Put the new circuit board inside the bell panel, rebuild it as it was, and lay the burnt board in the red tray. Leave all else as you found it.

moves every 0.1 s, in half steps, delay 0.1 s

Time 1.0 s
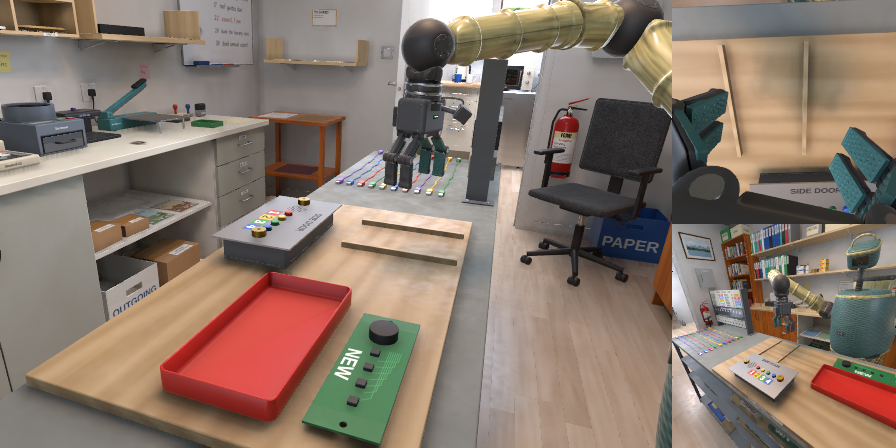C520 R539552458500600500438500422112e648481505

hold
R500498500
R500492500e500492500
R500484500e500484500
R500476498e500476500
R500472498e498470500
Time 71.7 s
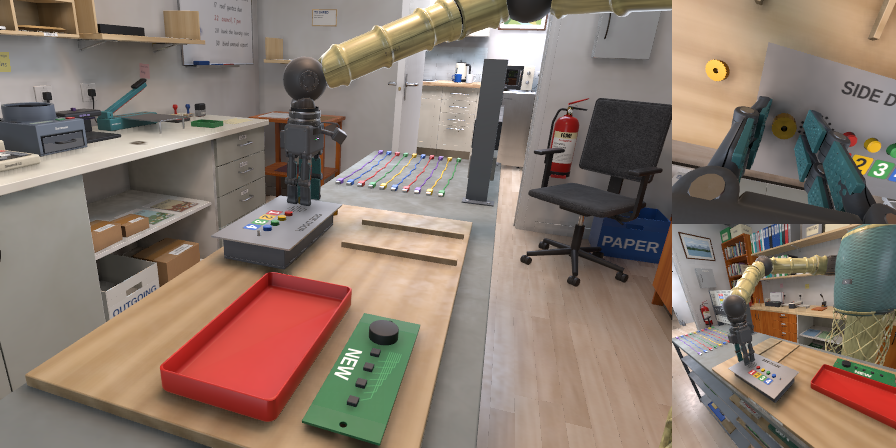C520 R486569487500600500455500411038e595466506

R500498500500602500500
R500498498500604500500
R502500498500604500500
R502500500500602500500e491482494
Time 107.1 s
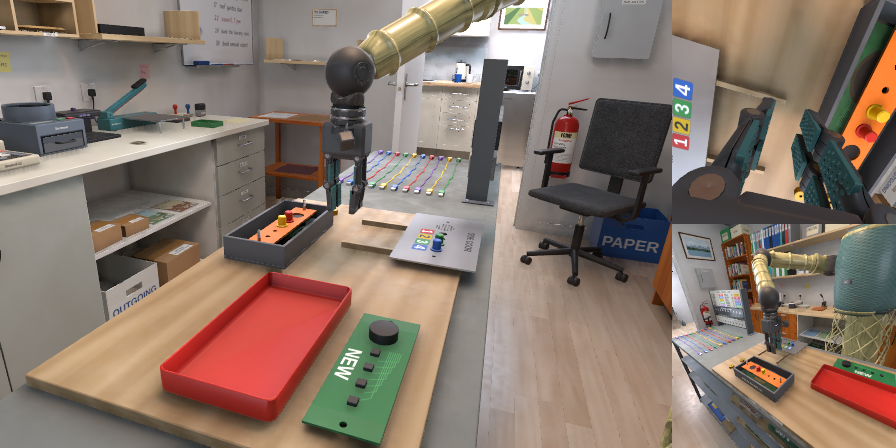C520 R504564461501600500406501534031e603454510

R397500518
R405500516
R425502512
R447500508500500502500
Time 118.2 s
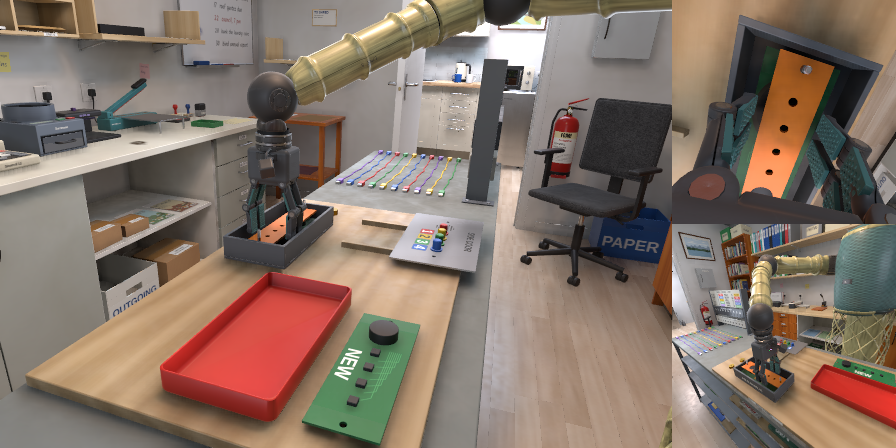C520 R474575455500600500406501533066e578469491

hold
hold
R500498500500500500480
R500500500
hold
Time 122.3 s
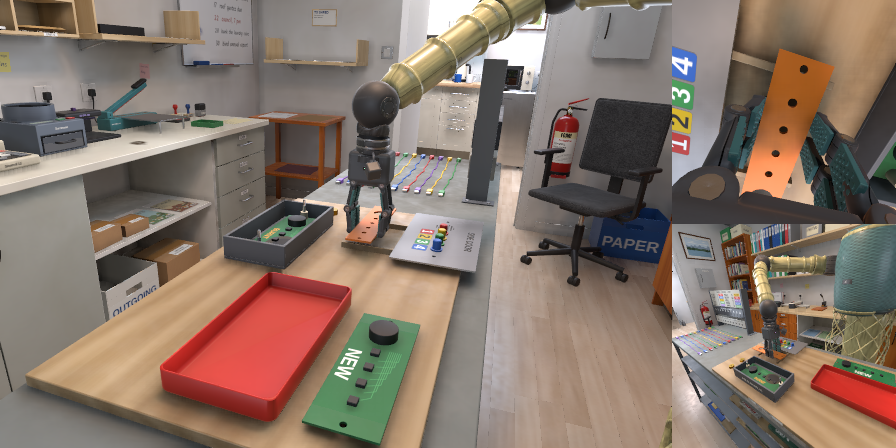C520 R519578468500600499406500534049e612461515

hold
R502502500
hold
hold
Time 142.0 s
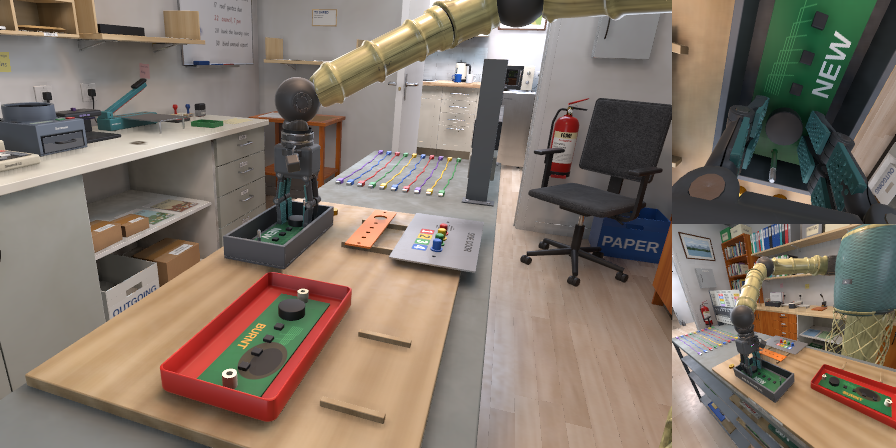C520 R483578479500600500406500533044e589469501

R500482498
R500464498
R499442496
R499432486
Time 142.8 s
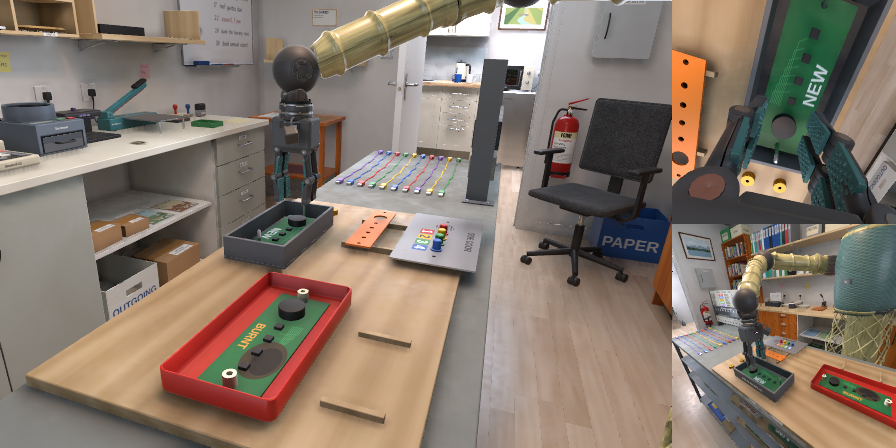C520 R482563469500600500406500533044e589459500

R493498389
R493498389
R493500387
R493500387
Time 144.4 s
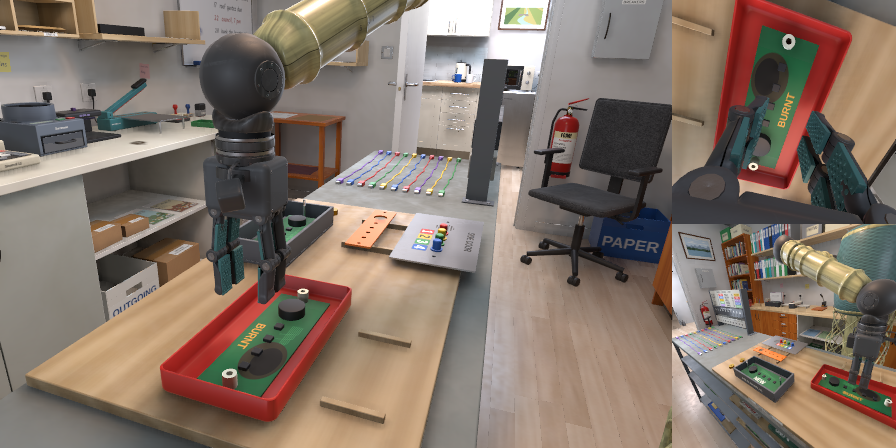C520 R476563373501600500406501533044e553458453

R498526435
R498536470
R499526492
R500508500
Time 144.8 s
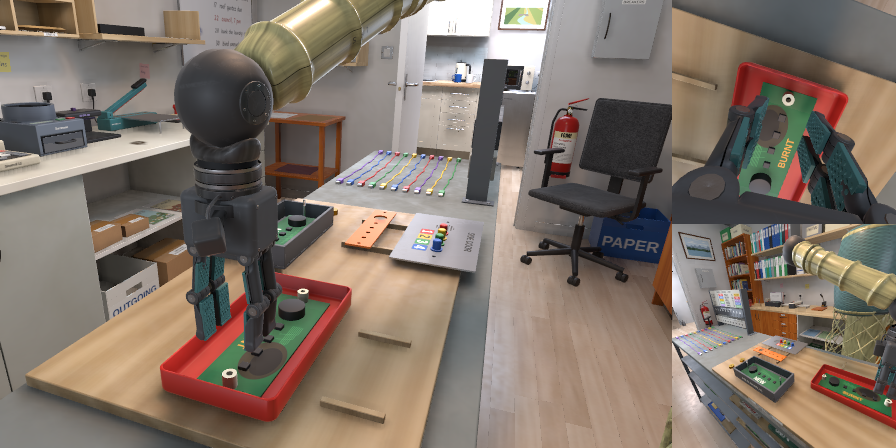C520 R475568359501600500406501533044e548462442

hold
hold
R500512500500502500486
R500524500
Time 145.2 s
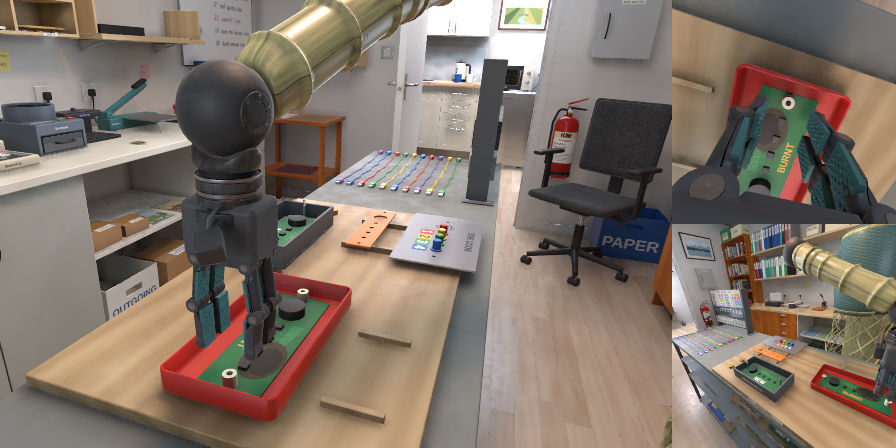C520 R476569358500600500406500533044e548463442

R502534498
R502536498
R502532500
R500524500
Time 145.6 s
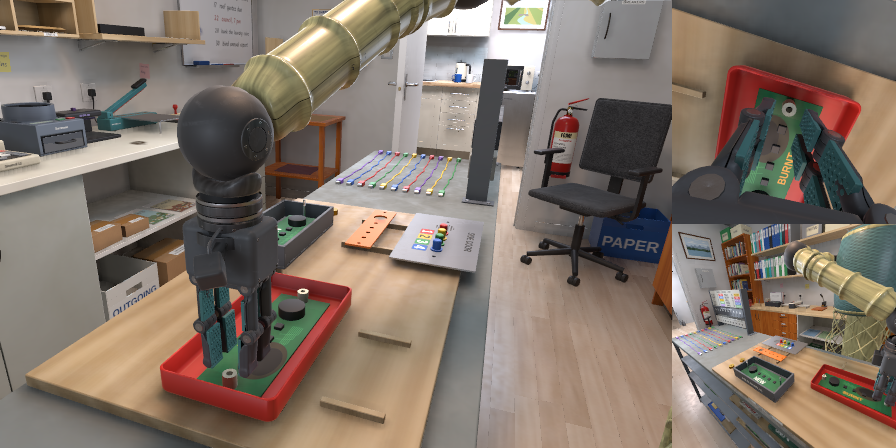C520 R476576358501600500406501534030e547467440

R500514500
hold
hold
hold
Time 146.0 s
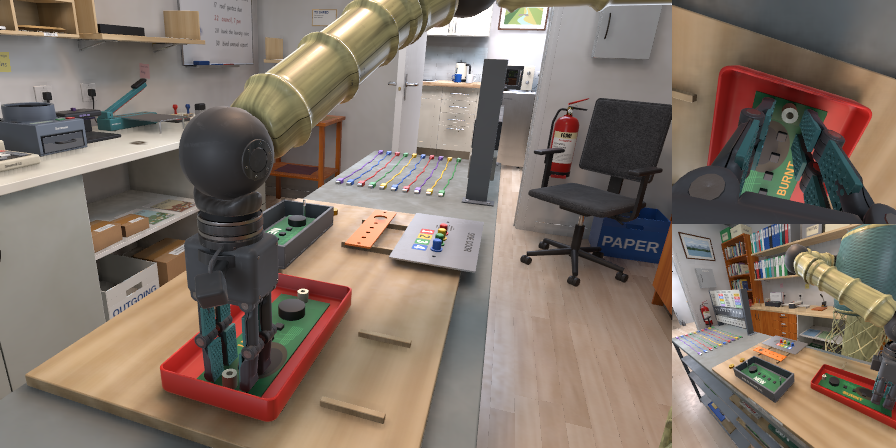C520 R476579358501600500406501534030e547470440

R500498500498500500482
R500500500
hold
R500500498500500502495
hold
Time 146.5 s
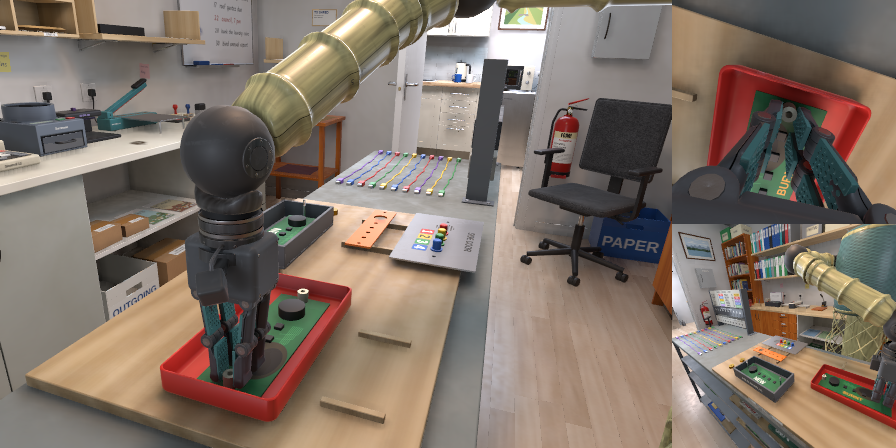C520 R476579358500600499406501534015e547470440

hold
hold
R502482500
R502464502
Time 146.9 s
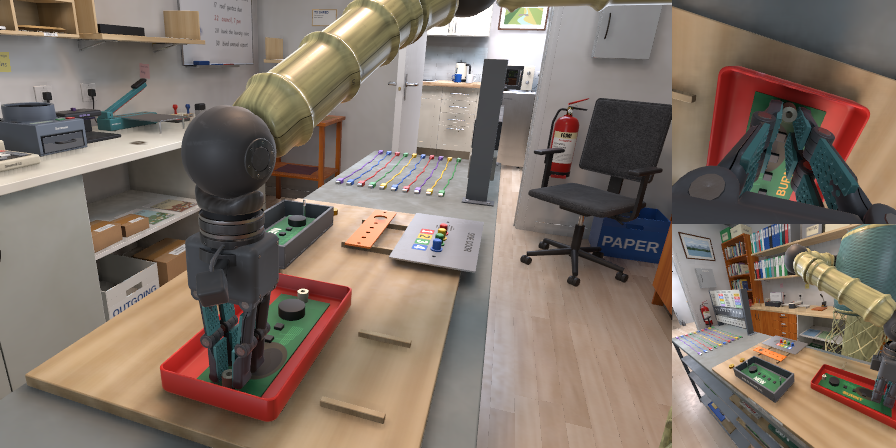C520 R476579358500600499406500534015e547469440

R500442502
R500434508
R498444531
R497462558
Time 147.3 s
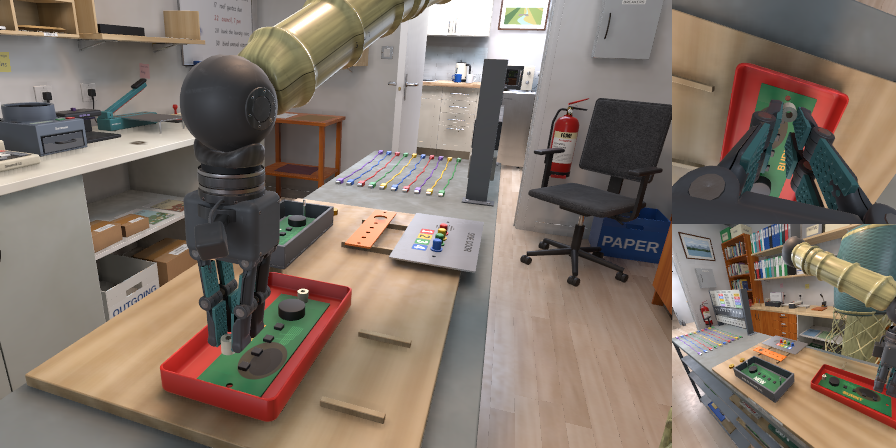C520 R476566360499600499406499534015e548462443

R493482583500500498500
R494496597
R495502603
R495500603
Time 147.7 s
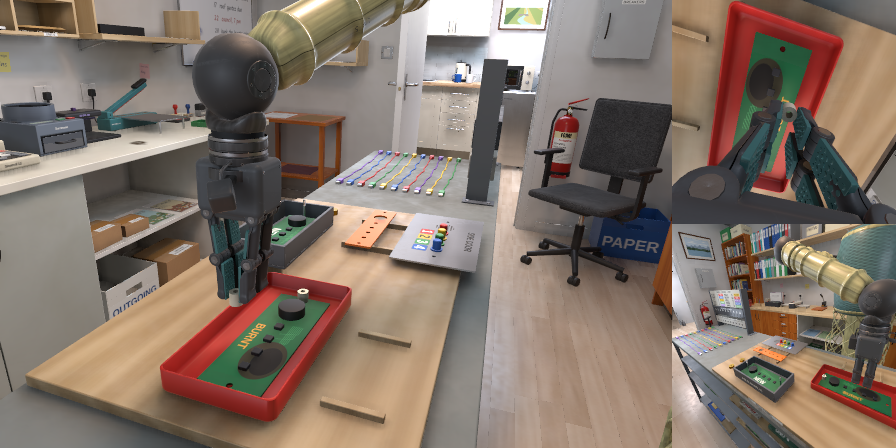C520 R474563378500600499406500534015e553459454

R493500603
R493500603
R493500603
R493500601
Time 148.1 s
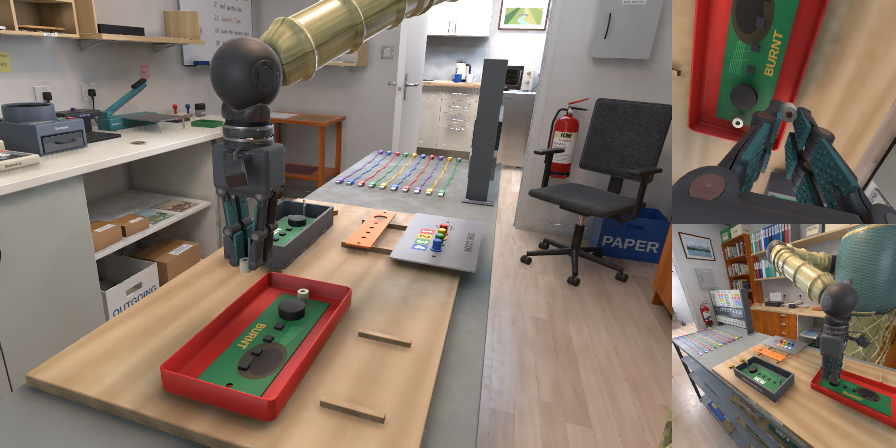C520 R473563400500600499406500534015e560459467

R495500601
R495500603
R493498603
R493500601
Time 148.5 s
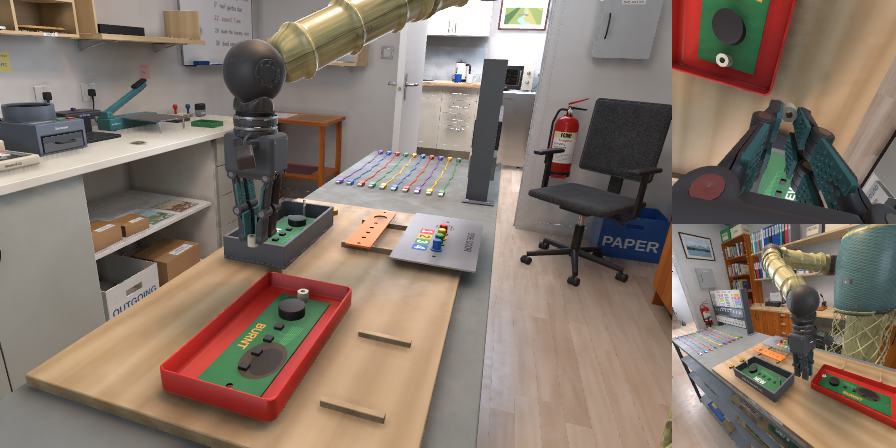C520 R472563422500600499406500534015e567460478

R495500593
R495500582502500502500
R496508556
R498514531
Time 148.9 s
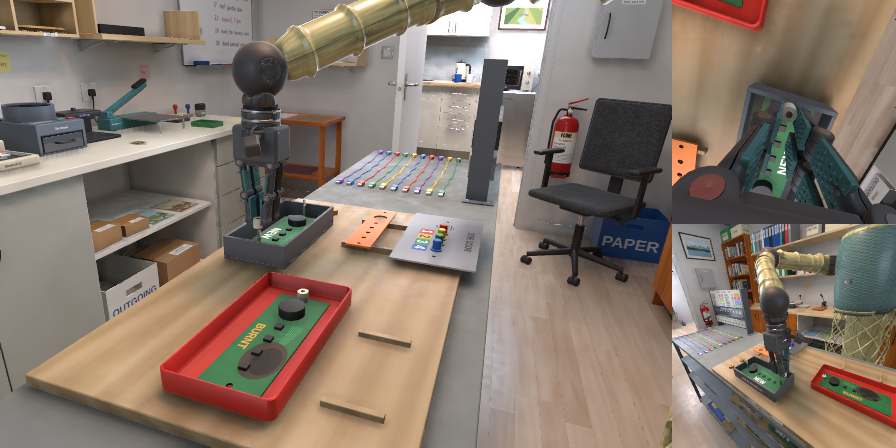C520 R471563442500600499406500534015e573461485

R498512511
hold
hold
hold
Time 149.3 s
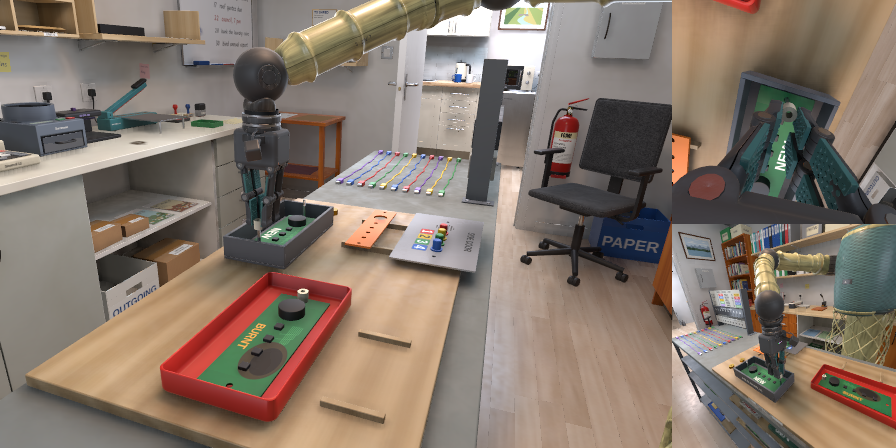C520 R470565444499600500406500534015e574463486

R500500500
hold
R500502500
R500504500
R500506500
R500506500
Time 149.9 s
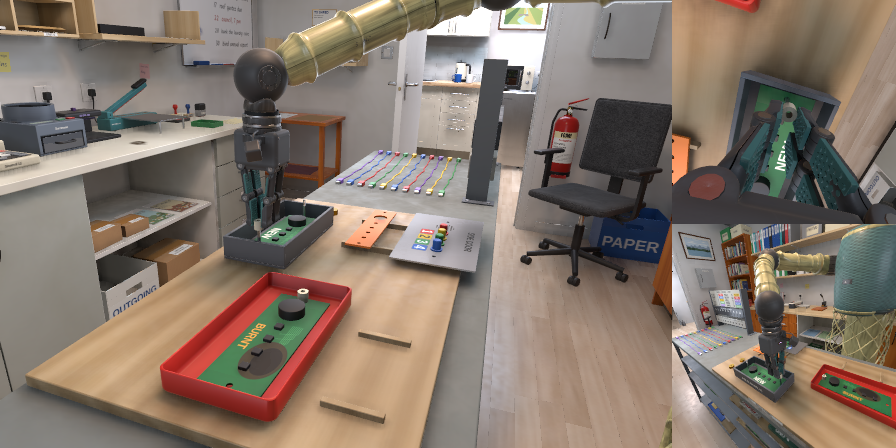C520 R470566444499600500406500534015e574463486

R502508500
R502510500
R500508500
hold
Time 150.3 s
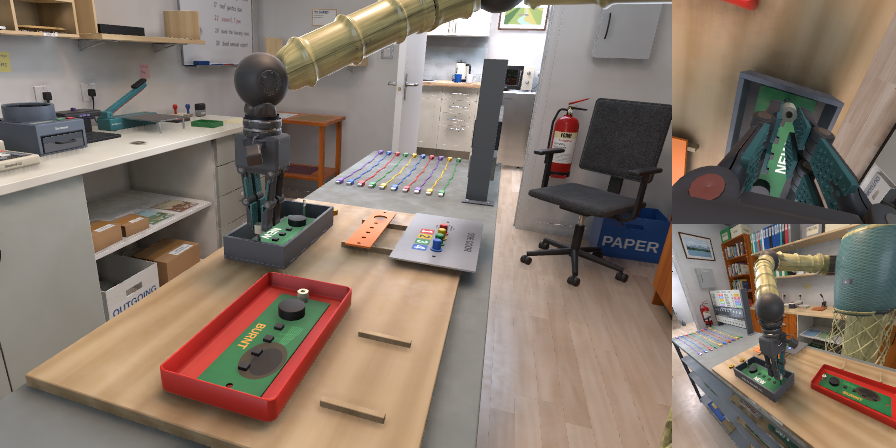C520 R470568444499600500406500534015e574464486

hold
hold
R500512500
R500524500
R500534500
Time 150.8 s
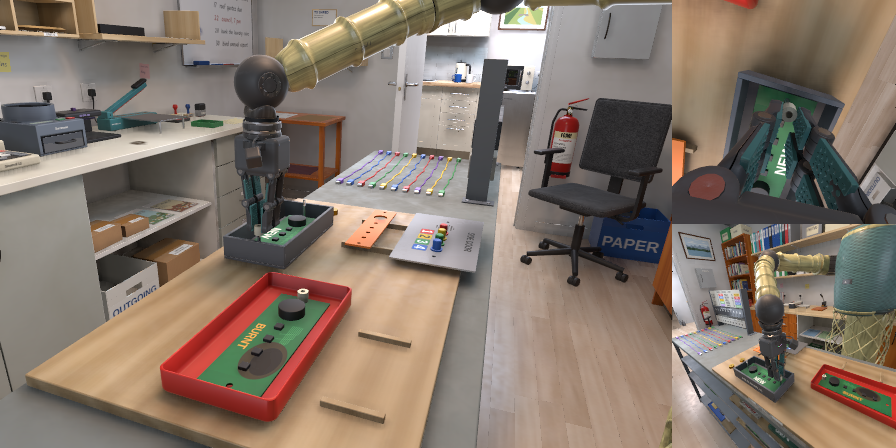C520 R470569444499600500406500534015e573465486

R500542500
R500534500
R502520500
R502508500500500500500
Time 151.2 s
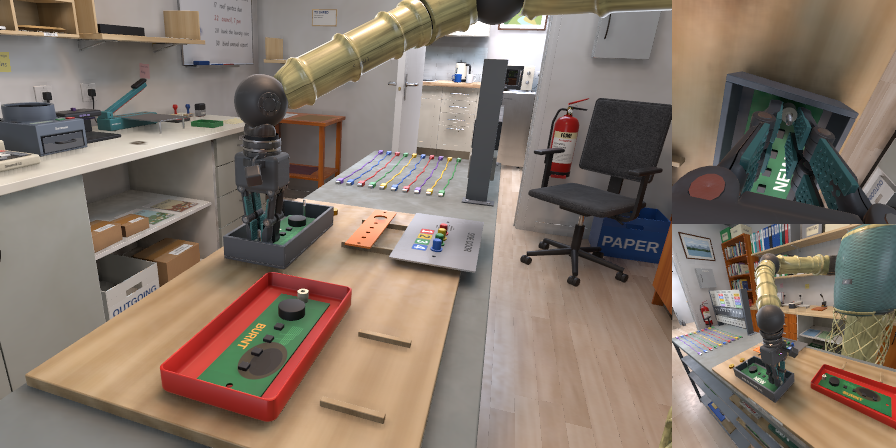C520 R470576444500600499406500534015e572469485

hold
hold
R500500500500500500515
hold
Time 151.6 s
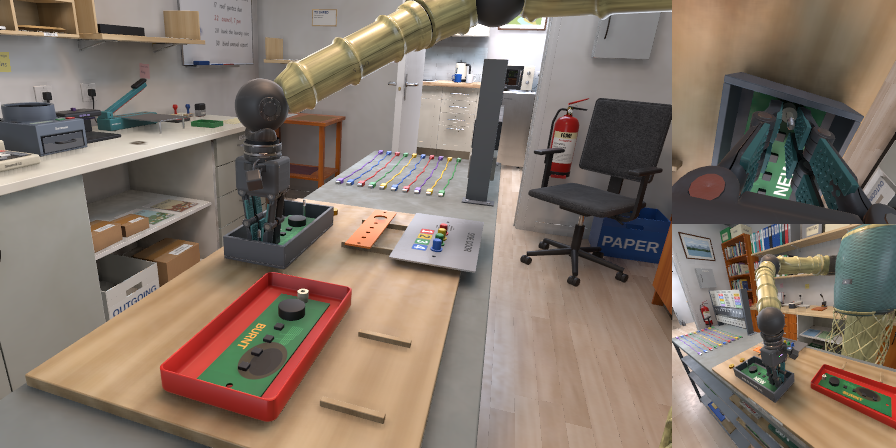C520 R470577444500600499406500534015e572470485

hold
hold
R500490500
R500472500
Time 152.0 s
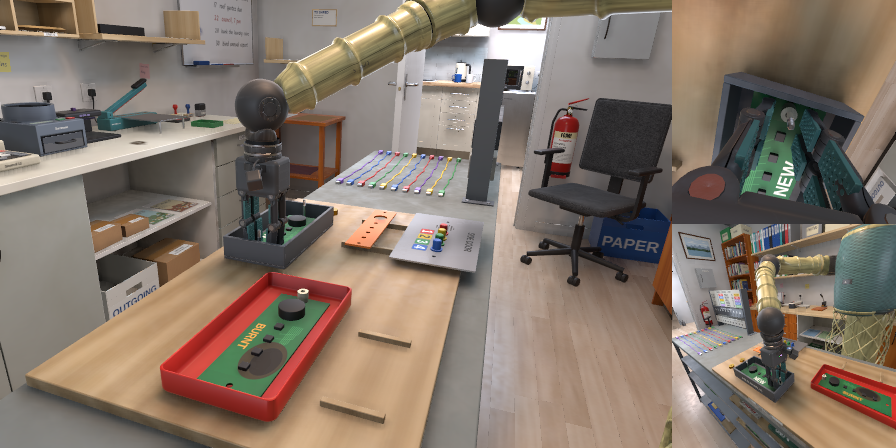C520 R470577444500600499406500534030e572470485

R500452498
R503436493498500500500
R511440471494500501500
R524460443487500505500
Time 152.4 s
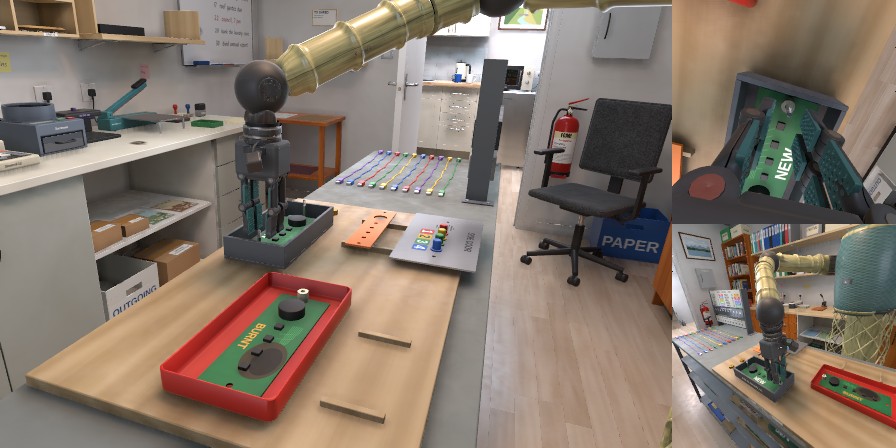C520 R471568444499600499406500534030e574464486

R535484416481498506500
R541494405477500506500
R543500396475500507500
R545500394475500509500
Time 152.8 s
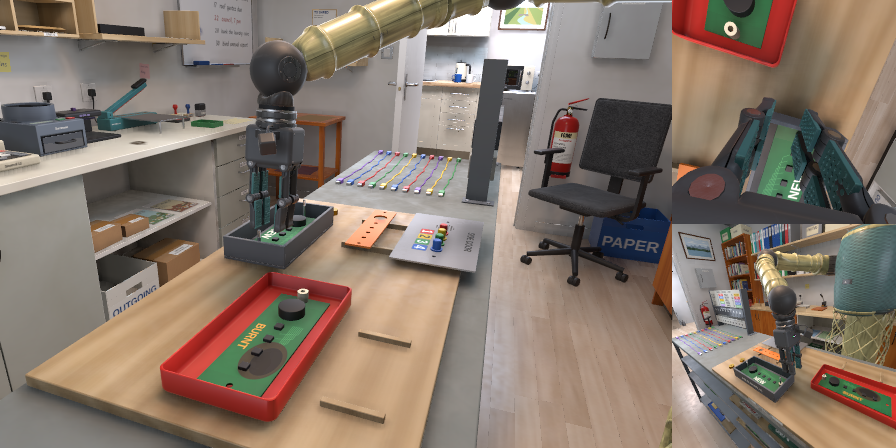C520 R477563428495599487406500534030e578462490

R543502396475500509500
R542504400477498506500
R534512420480498504500
R521524449486500503500
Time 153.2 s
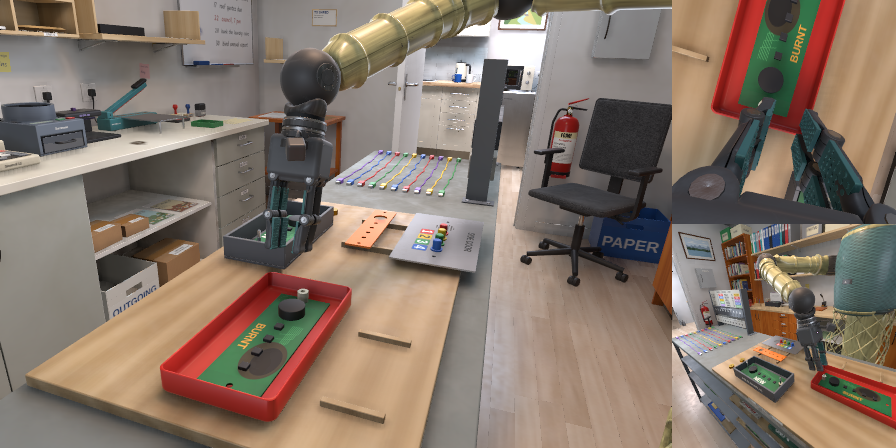C520 R487563406489595470406500533030e581467493

R511528473
R504514491496500501500
hold
hold
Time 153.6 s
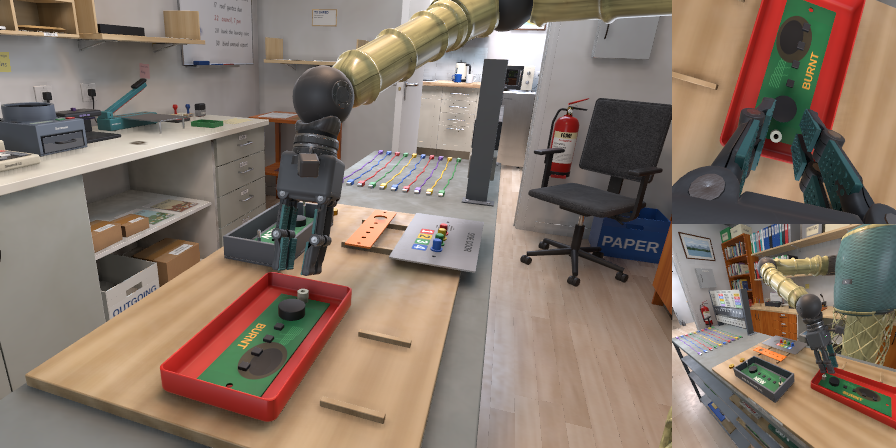C520 R489567399488593464406501533030e581471494

hold
R502512500
R502524500
R502534500
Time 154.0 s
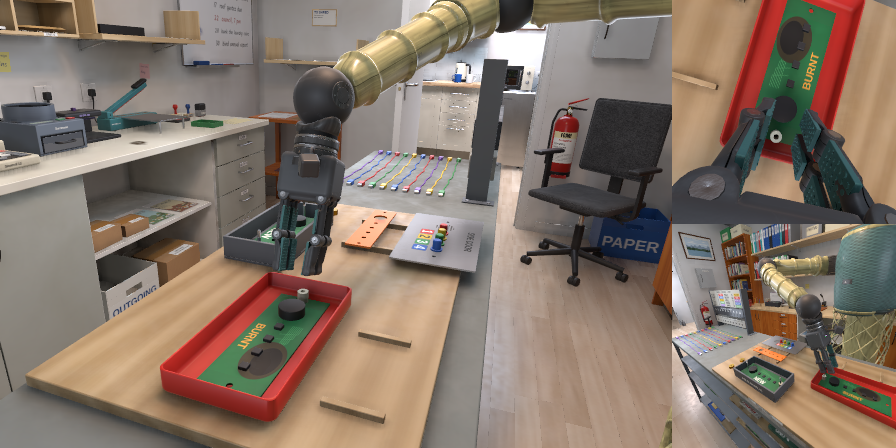C520 R490568399488593464406501533030e581472494

R502534500
R502530498500502502500
R500524500
R500514500
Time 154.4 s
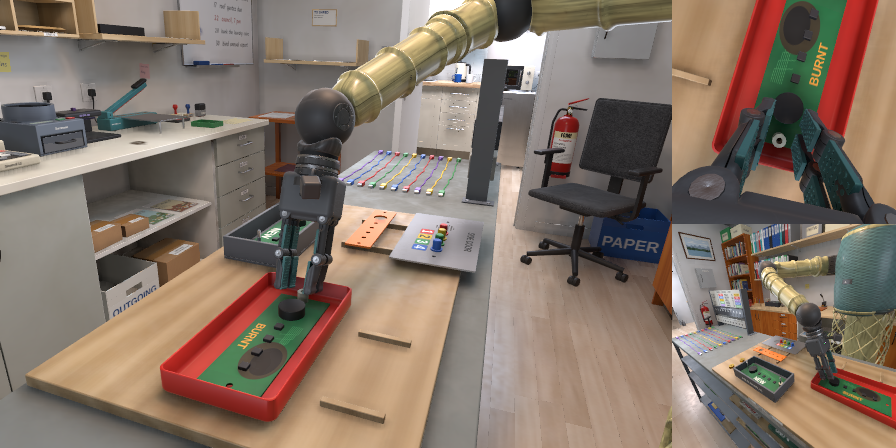C520 R490575399488592464406500534030e581476493

hold
hold
hold
R500500500500500500482
hold
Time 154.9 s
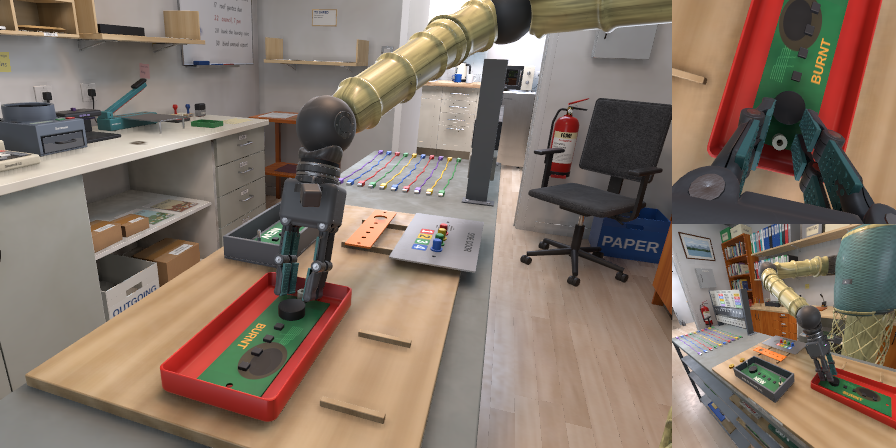C520 R490577399487592464406500534030e580477493

hold
hold
hold
R500500500500500500495
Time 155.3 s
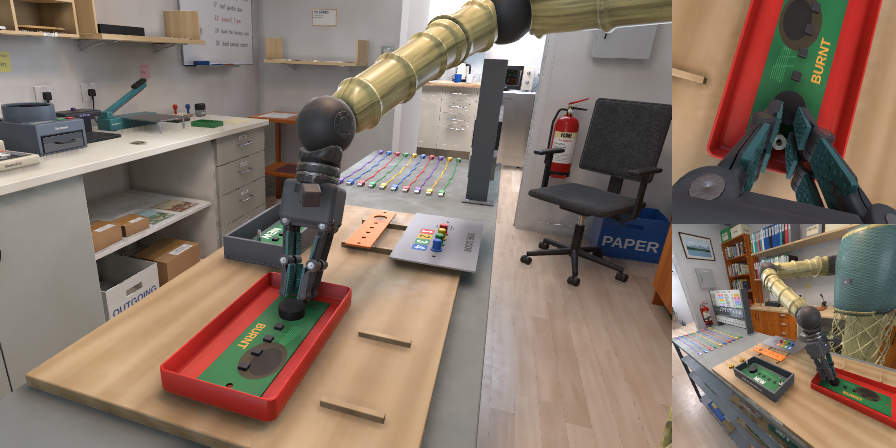C520 R490577399487592464406500534015e580477493

hold
hold
R500482500
R500462500
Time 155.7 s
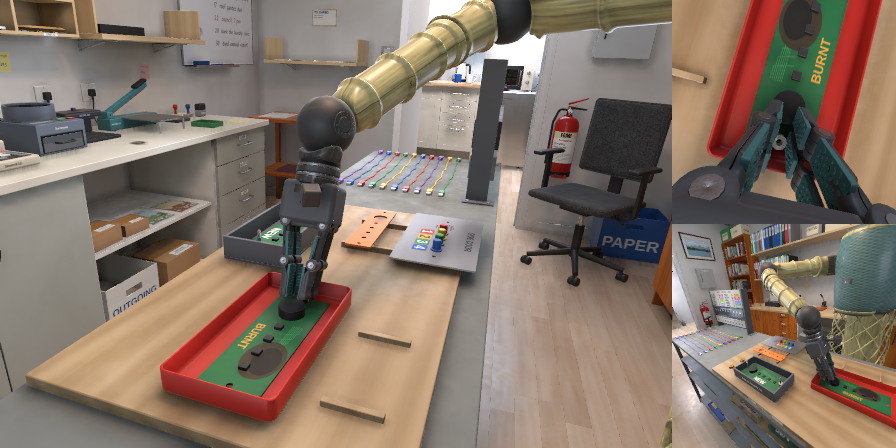C520 R490576399487592464406500534015e580477493

R500442502
R501434506
R497442529
R496464556
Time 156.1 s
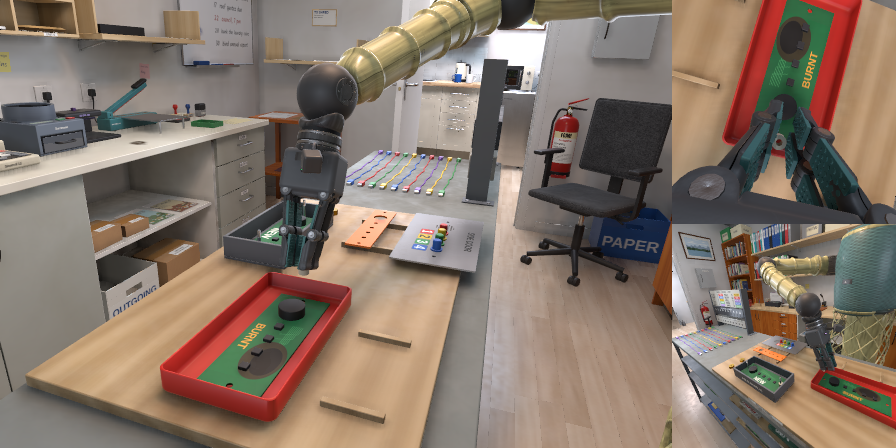C520 R490564400487592464406500534015e582470495

R495484582
R494494597
R493500603
R493500601502498500500
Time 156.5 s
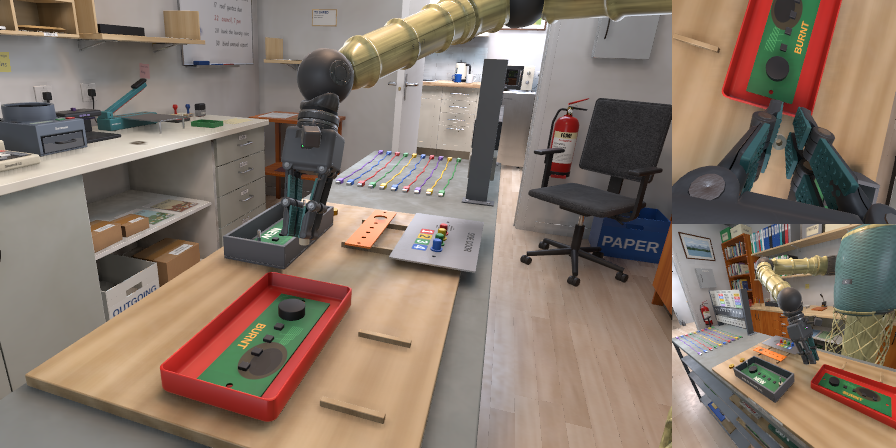C520 R489561418487592464406500534015e590469501

R495500601
R495502601
R495502601
R493500601
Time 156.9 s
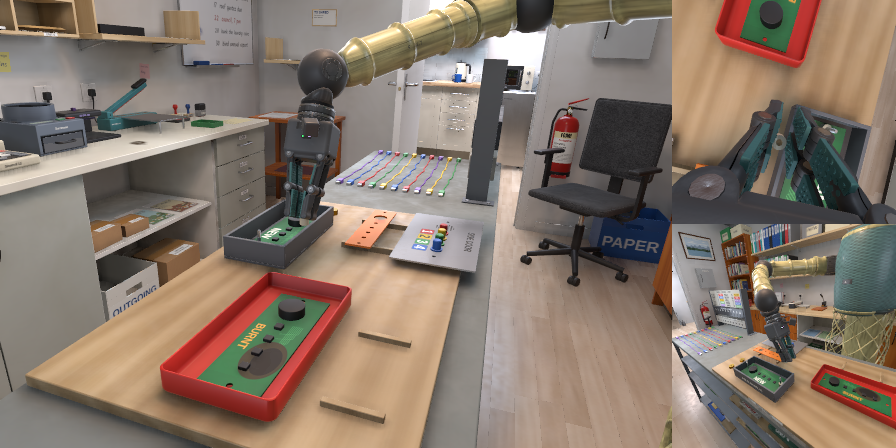C520 R488561441488593464406500533015e598471507

R493500603
R493500603
R493500603
R493500601
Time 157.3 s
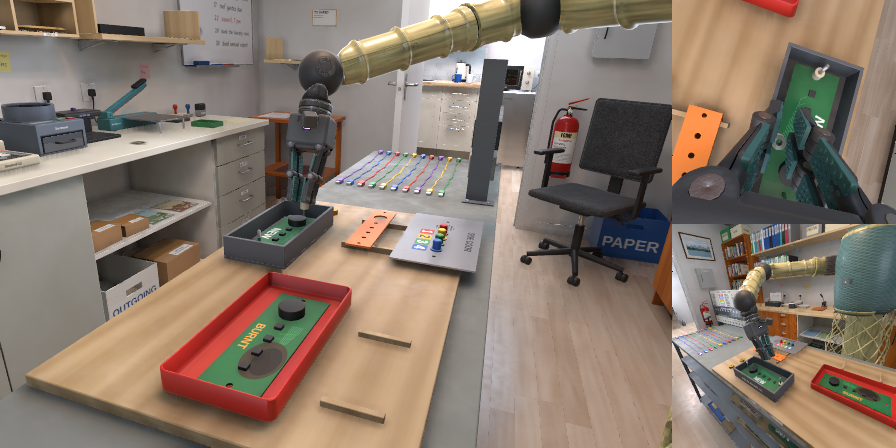C520 R486561463488593464406500533015e604473511

R495500591
R495500578
R496508554
R499516529
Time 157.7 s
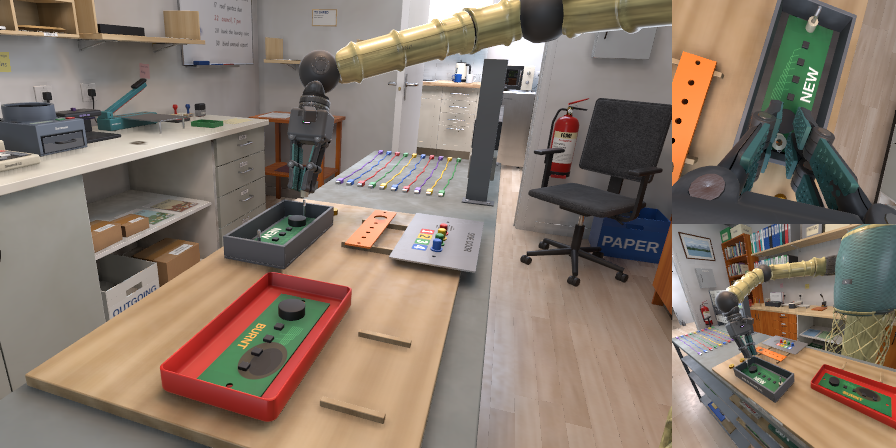C520 R485561482488592464406500533015e607475513

R500512512
hold
hold
hold
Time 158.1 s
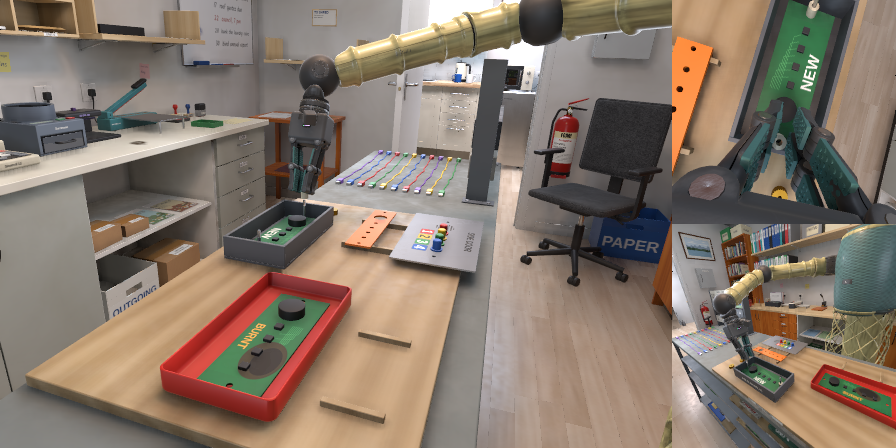C520 R485563485488593464406500533015e607477513

R500500498
R497502496
hold
R500504498
R500506500
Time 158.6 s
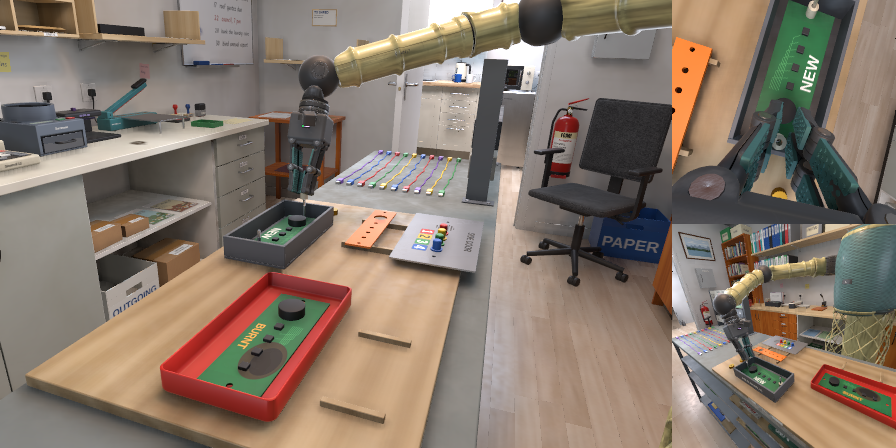C520 R485563484488593464406500533015e607477513

R500508500
R500508500
R502510498
R502508498
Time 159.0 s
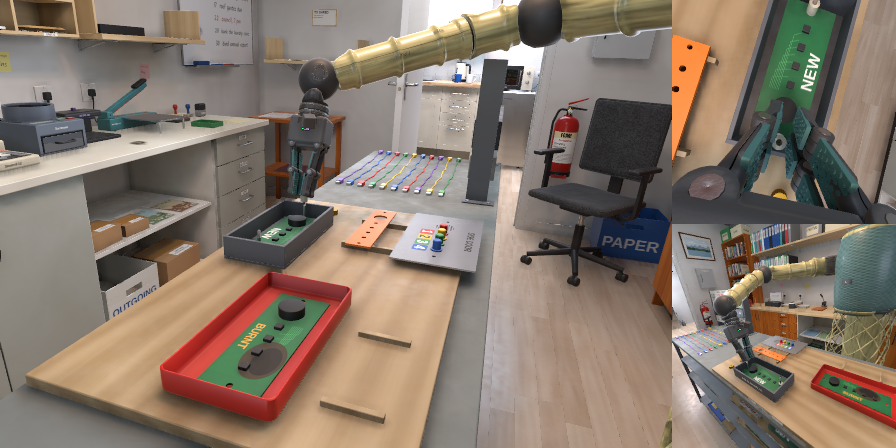C520 R485565484488593464406500533015e607478512

hold
hold
hold
R500510500
R500524500
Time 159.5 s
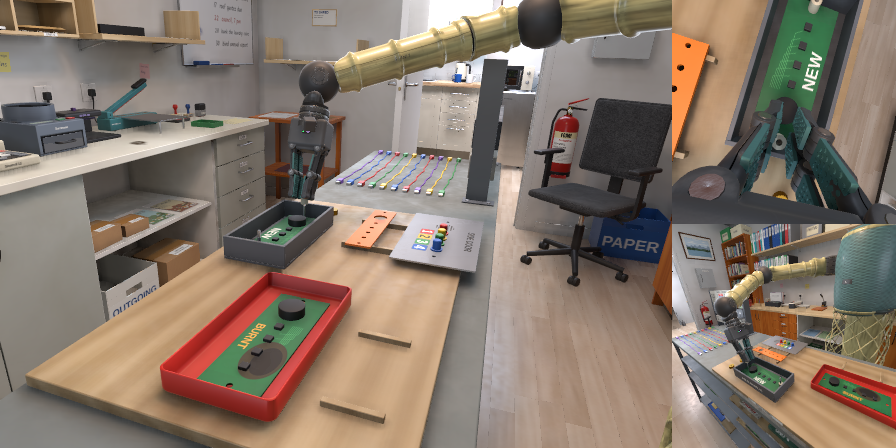C520 R485566484488593464406500533015e607478512

R500534498
R500534498
R500528498
R500520500
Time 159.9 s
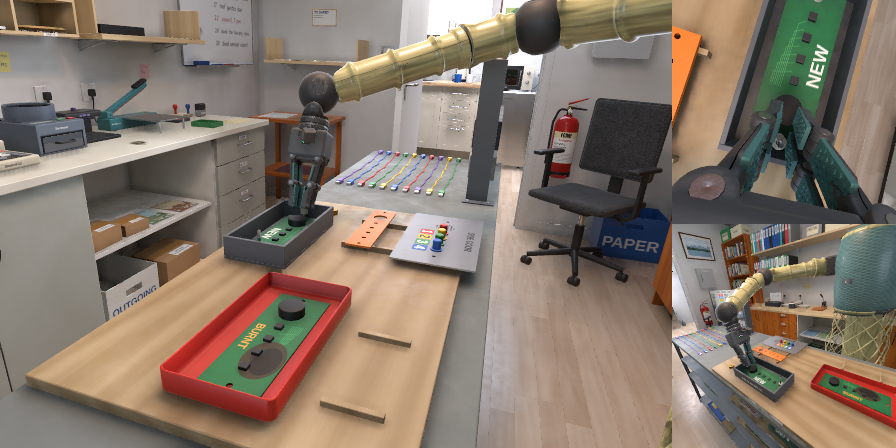C520 R485572484488593464406500533015e606482511

R500510500
hold
hold
R500502498500500500540
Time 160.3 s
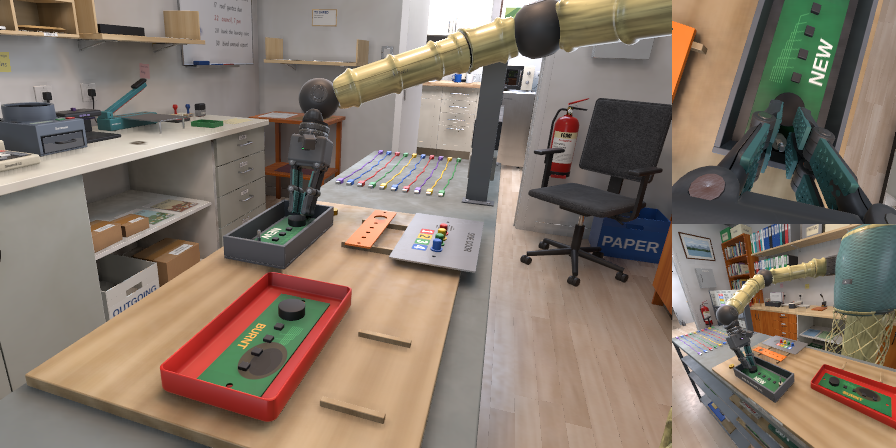C520 R485575484488593464406500533015e606483511

R500502498500500500540
R500502498500500500540
R500498500500500500530
hold
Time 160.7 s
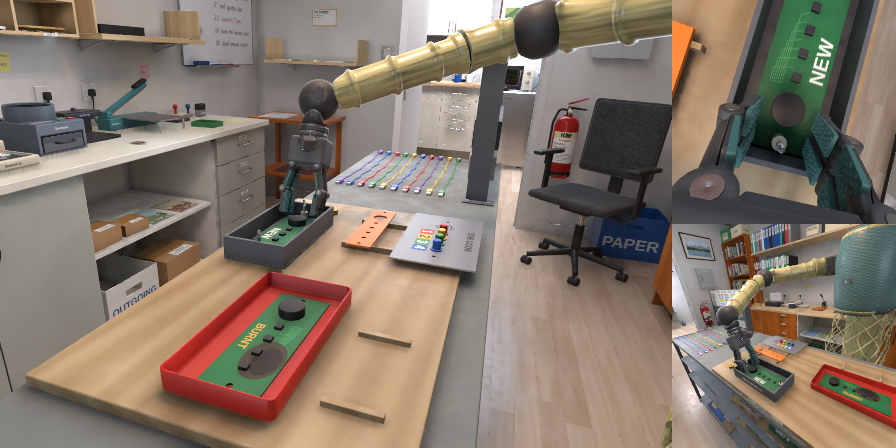C520 R485575484488593464406500533055e606483511

hold
hold
R500500498
R500492498
R500476498
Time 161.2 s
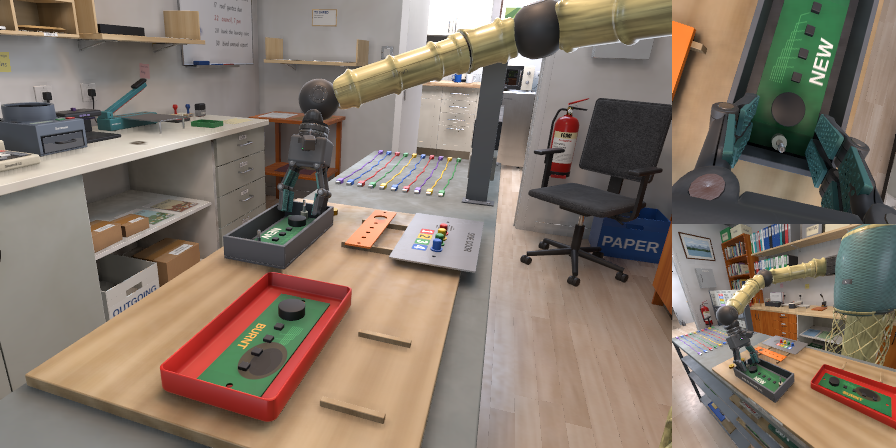C520 R485575484488593464406500533064e606483511

R502456500502500500500
R504442499
R517444493506500497500
R539460480511500496500
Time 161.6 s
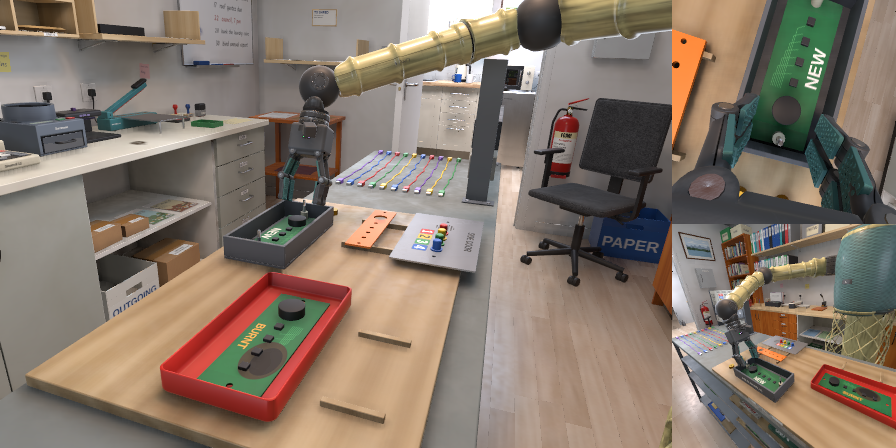C520 R485567484488593465406500533064e607478512

R563478470519500492500
R582492462525500491500
R590498458526500489500
R591500456526500489500
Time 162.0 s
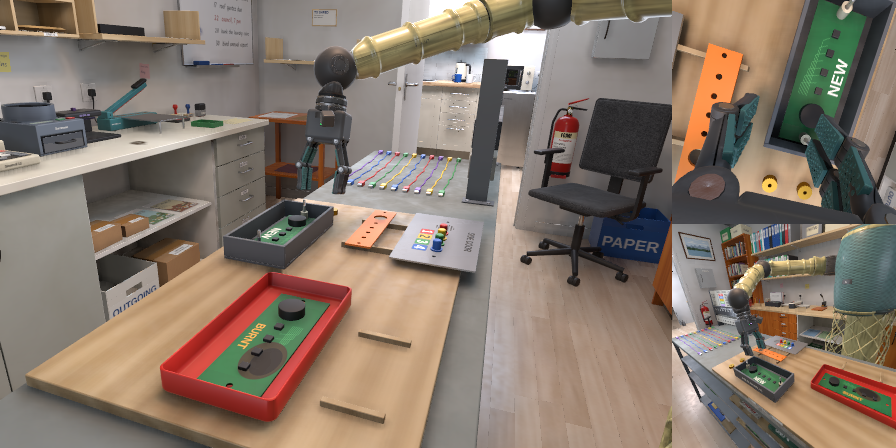C520 R498561478492597478406499534064e613466516

R584506460524500489500e513460504
R573516466522500490500
R550530476515500493500
R524540487507500495500
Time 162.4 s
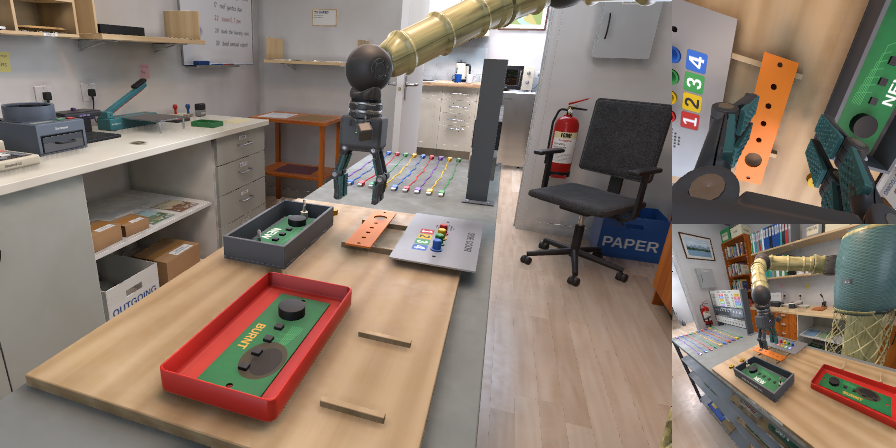C520 R516563470498600496406500534064e617457517

R509534494
R502516498
hold
hold
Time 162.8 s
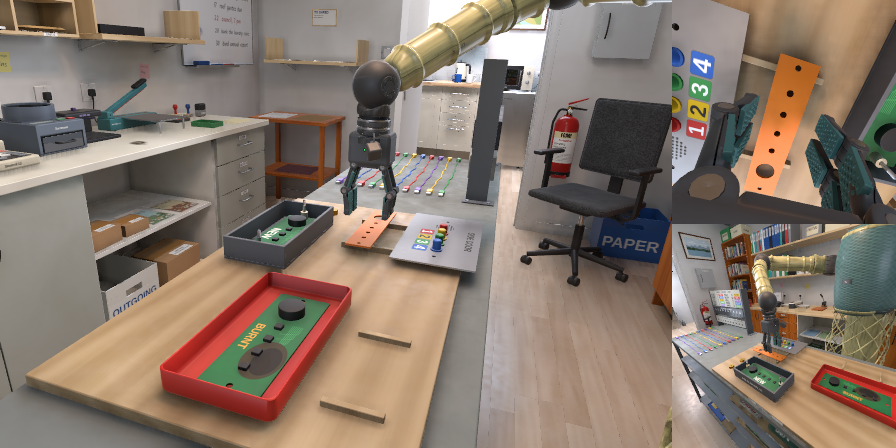C520 R519569468501600500406501534064e615458517

R500514500500500500503
R500528500
R502538500
R500540500502500502500
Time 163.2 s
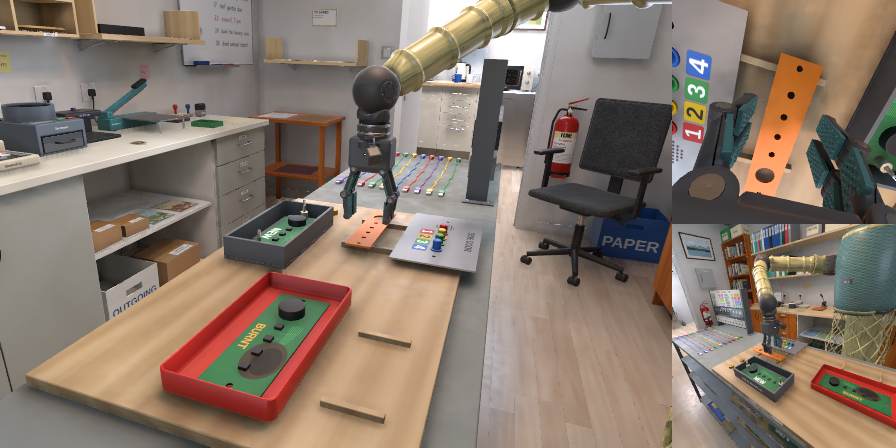C520 R519572468501600499406501534067e615460516

R500536500
R500526500
R500514500
hold
